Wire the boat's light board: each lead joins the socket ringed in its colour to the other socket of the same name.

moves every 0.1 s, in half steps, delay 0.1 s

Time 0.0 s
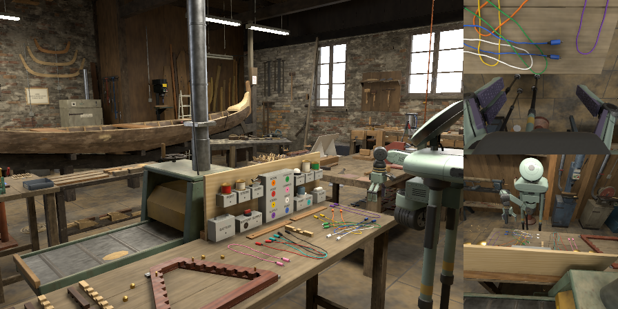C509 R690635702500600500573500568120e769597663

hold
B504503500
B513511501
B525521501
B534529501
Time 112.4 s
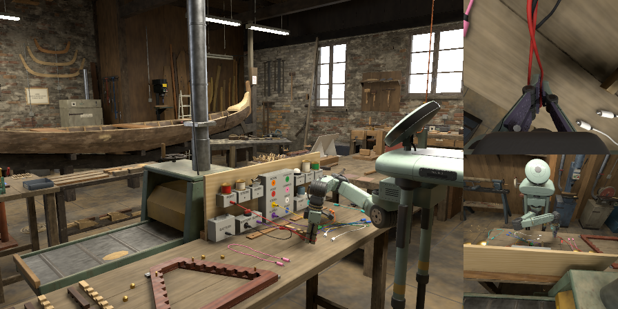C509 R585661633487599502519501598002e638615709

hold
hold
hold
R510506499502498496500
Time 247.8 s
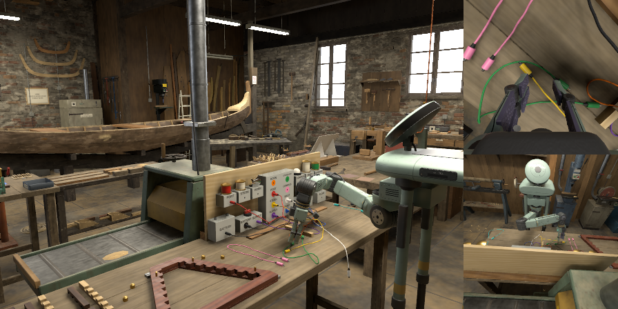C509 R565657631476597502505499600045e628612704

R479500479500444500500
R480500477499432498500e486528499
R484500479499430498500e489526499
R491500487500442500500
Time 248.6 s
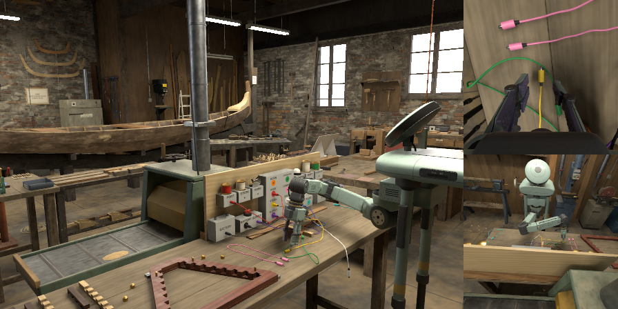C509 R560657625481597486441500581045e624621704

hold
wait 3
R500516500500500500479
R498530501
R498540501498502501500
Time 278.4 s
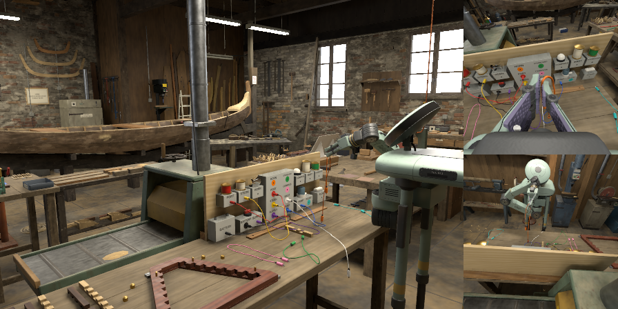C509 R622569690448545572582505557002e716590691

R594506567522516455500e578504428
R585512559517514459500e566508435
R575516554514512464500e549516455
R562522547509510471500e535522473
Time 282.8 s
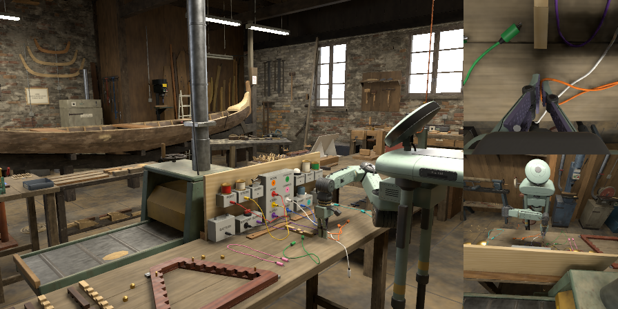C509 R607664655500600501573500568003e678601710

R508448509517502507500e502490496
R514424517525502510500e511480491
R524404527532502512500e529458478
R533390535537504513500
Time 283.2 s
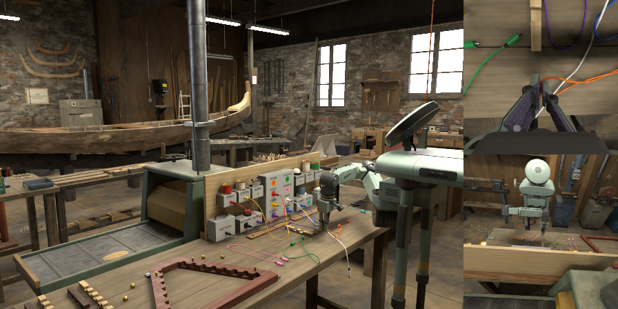C509 R608654657495599512574496568003e679598709

R542384543540504513500e564444461
R552384551540502513500e578460459
R559388560539500511500e594480459
R566394564536500511500e616488445
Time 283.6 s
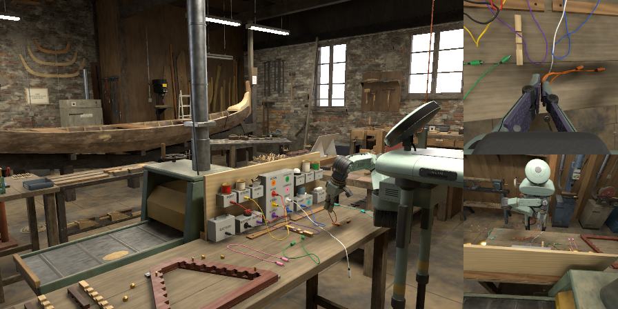C509 R618627666484590541576485563003e697588700

R569404567533500508500e617504446
R566416564531500508500e611516441
R560432557524498506500e604520437
R553444549520498504500e593518433
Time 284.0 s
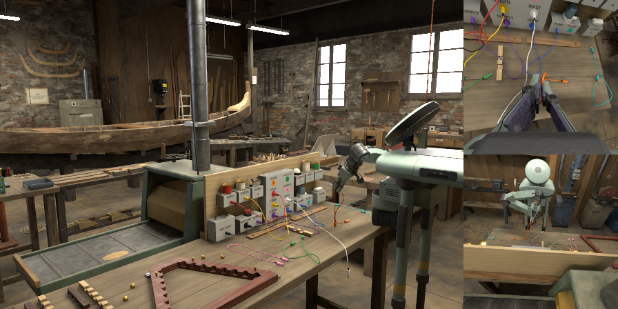C509 R630610678478579558577477560003e715590691

R545458543517500504500e575520440
R537472537513500502500e559522452
R530484529e538522470
R524492522
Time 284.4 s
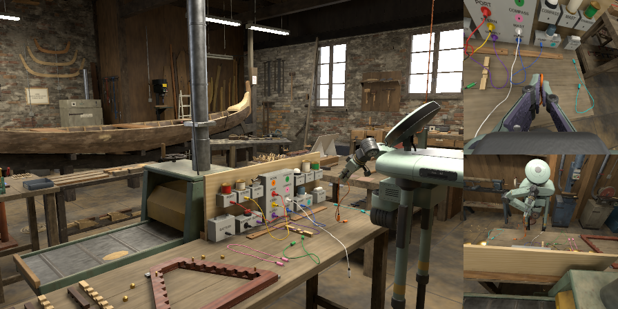C509 R640601688475571566577473558003e732594679

R516498515501500502500
R508500509
hold
hold
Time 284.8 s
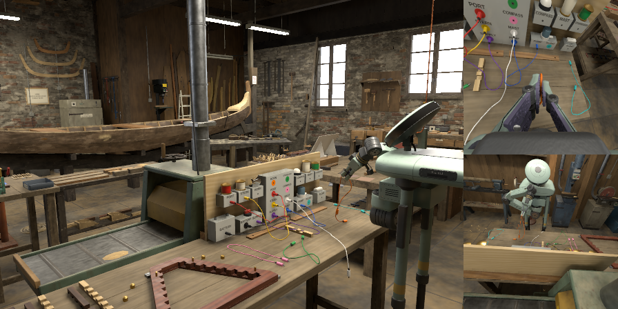C509 R644600691475570567577472558003e735599677

R500500500
hold
hold
hold
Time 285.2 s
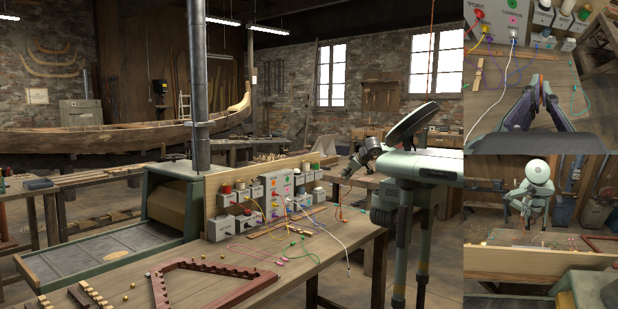C509 R644600691475570567577472558003e735599677

hold
hold
hold
hold
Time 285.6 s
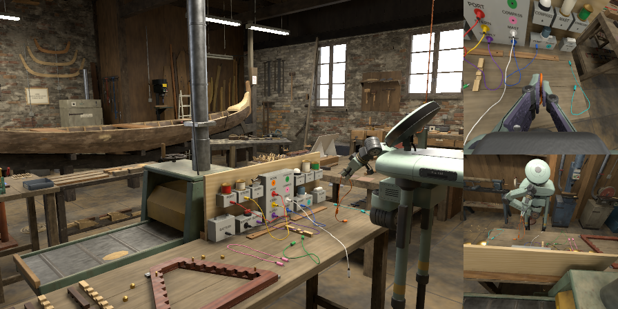C509 R644600691475570567577472558003e735599677

hold
hold
hold
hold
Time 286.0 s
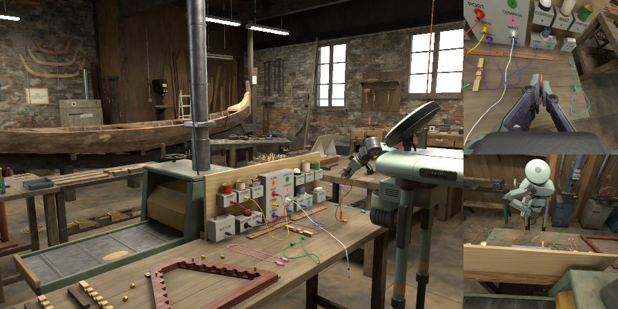C509 R644600691475570567577473558003e735599677

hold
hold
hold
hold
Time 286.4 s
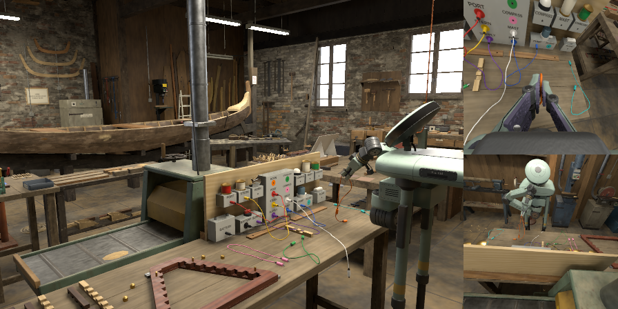C509 R644600691475570567577472558003e735599677

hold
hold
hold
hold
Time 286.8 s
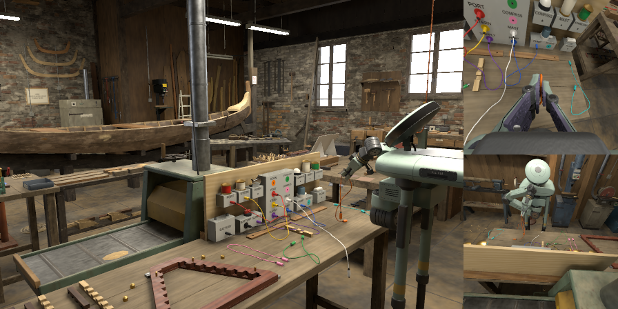C509 R644600691475570567577472558003e735599677

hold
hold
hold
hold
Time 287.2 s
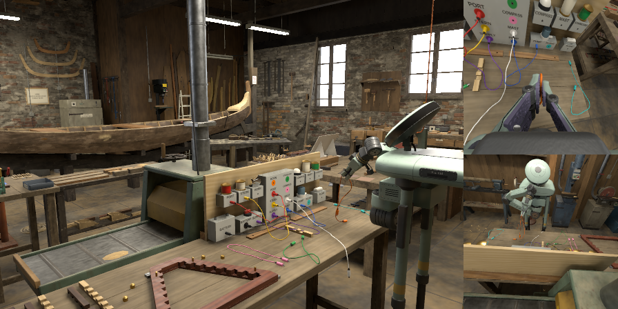C509 R644600691475570567577472558003e735599677

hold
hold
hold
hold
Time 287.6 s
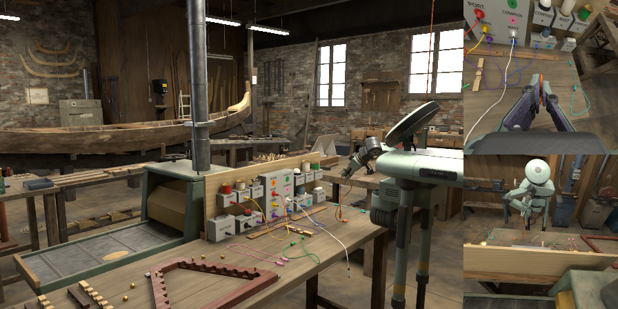C509 R644600691475570567577472558003e735599677

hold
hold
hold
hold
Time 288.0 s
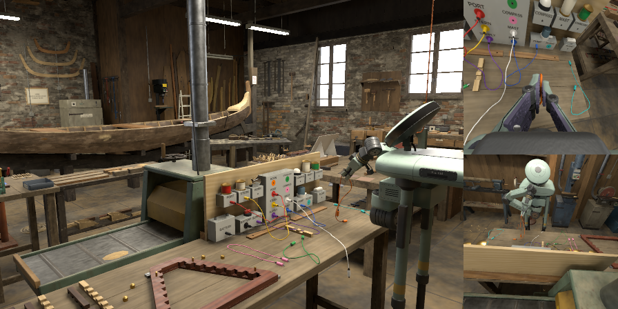C509 R644600691475570567577473558003e735599677

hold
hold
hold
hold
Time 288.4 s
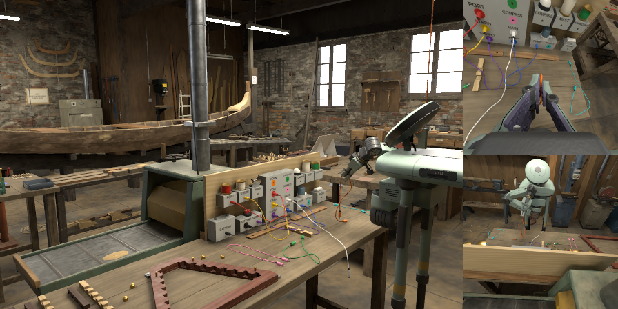C509 R644600691475570567577472558003e735599677

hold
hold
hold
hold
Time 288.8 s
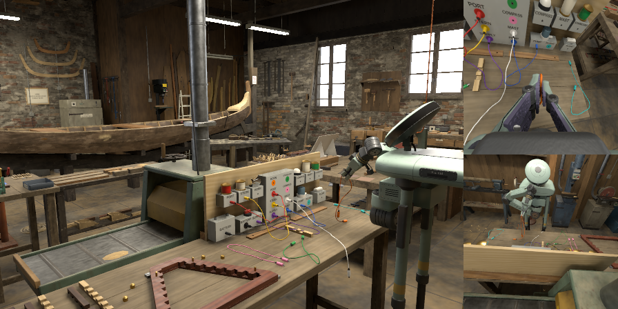C509 R644600691475570567577473558003e735599677

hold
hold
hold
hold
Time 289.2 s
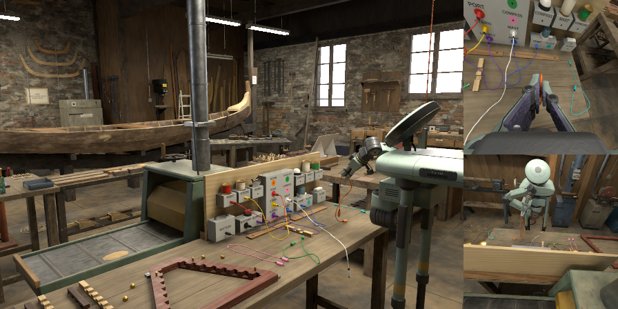C509 R644600691475570567577472558003e735599677

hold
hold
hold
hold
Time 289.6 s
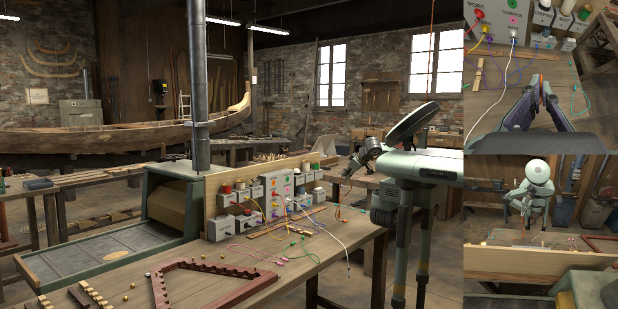C509 R644600691475570567577472558003e735599677

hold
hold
R500504500499500498500
R500510500496500498500
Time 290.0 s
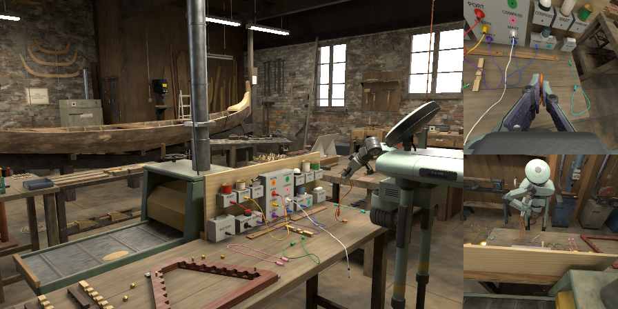C509 R644600691475570567577472558003e735599678

R499518498493502498500
R499526496492502497500
R494536490489500496500e507492486
R486546483485502497500e506484482
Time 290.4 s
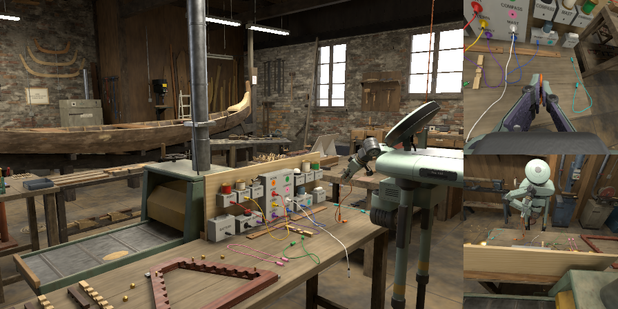C509 R644604691477574563577474559003e735598677

R478556471480502496500e498472483
R469566464478500493500e485468497
R461576452474500491500e458472531
R452584441471502491500e423490579
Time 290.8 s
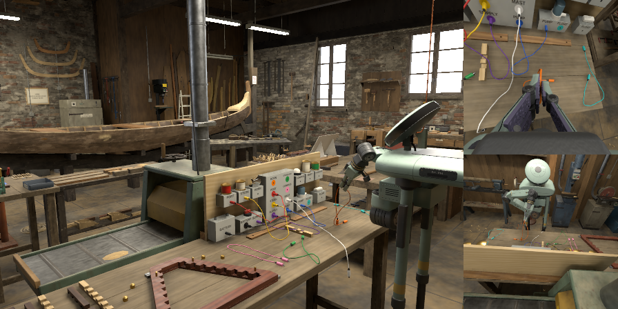C509 R639615686480582554577478560003e734593675

R441588432468500491500e395498599
R432590424467500489500e377490593
R427588418468498488500e368480574
R426588414470498489500e348510584
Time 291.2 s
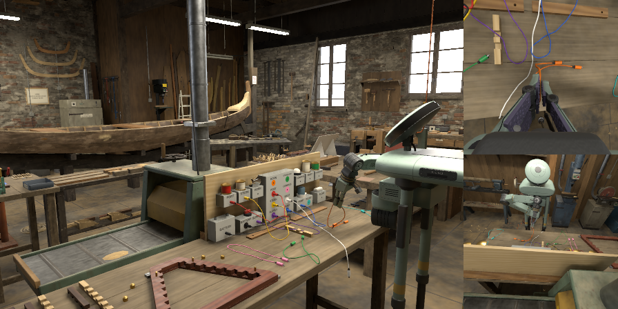C509 R625636669489594532576487564003e706589696

R434590420468498491500e353540577
R442592426468498491500e360568568
R453580440472496492500e395566546
R461568449475496492500e420554530
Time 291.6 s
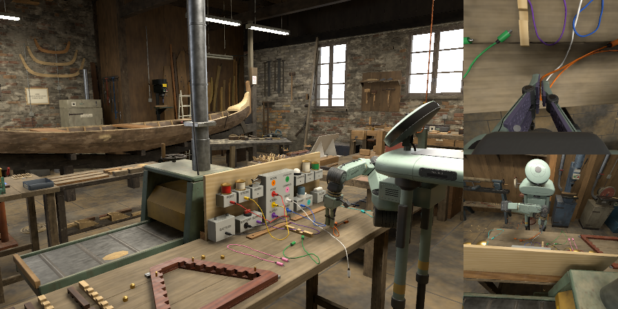C509 R612655653497599511574495567003e677599710

R474546470483498496500
R484530482489498499500
R491512492
hold
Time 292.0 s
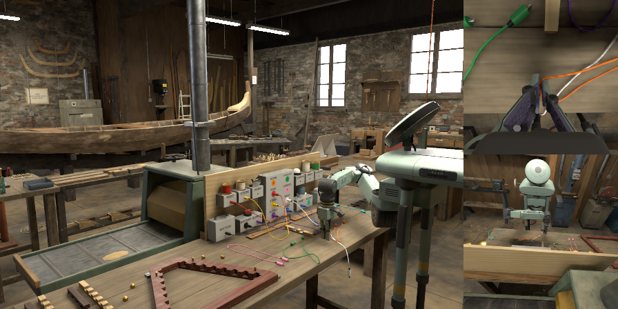C509 R608664647500600500573499569003e671603712

R500500500500500500500
hold
R500500500
hold
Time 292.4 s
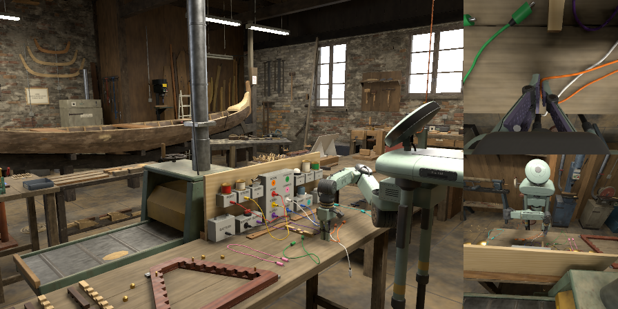C509 R607664647500600500573500569003e670604712

hold
hold
hold
hold
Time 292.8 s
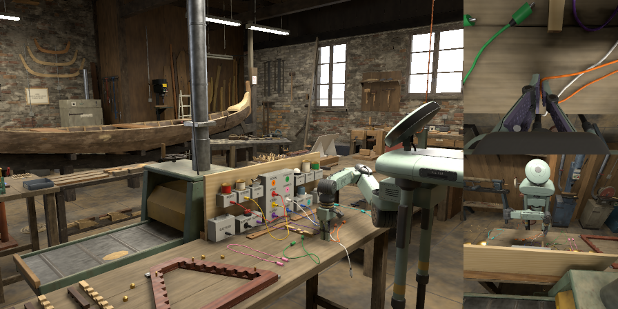C509 R607664647500600500573500569003e670604712

hold
hold
hold
hold
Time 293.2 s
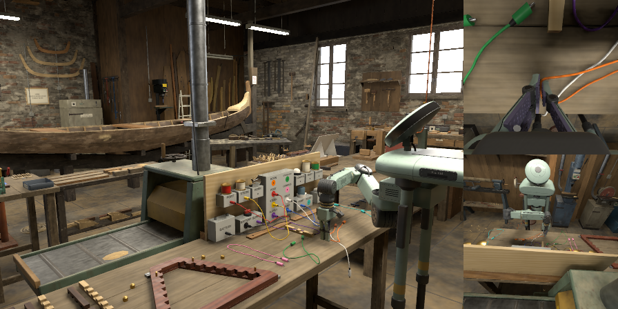C509 R607664647500600500573500569003e670604712

hold
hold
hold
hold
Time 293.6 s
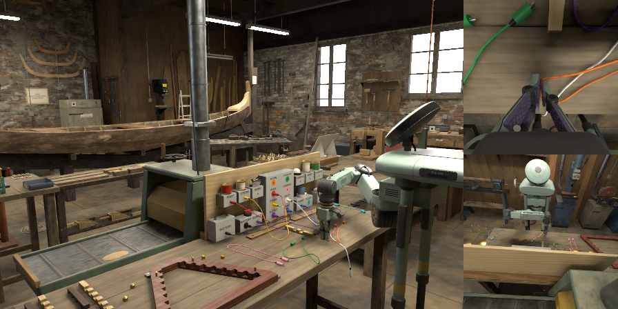C509 R607664647500600500573500569003e670604712

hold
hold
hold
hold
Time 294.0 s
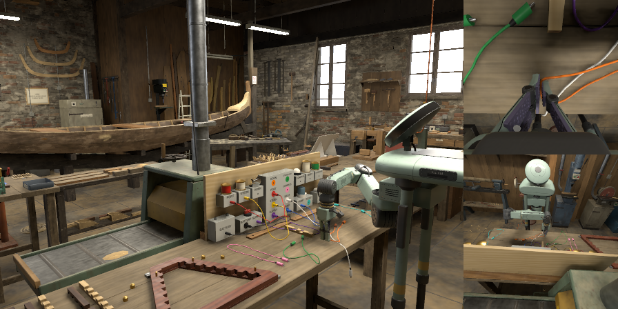C509 R607664647500600500573500569003e670604712

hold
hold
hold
R500500500500500500519
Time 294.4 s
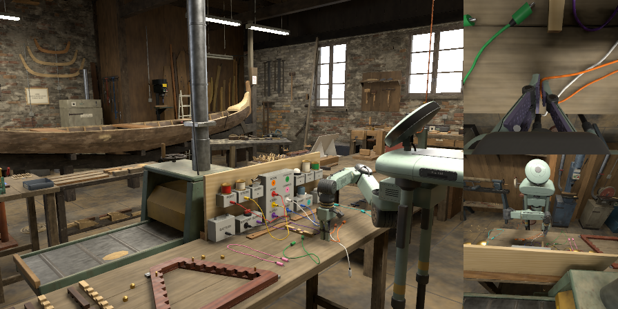C509 R607664647500600500573500569003e670604712

hold
hold
hold
hold
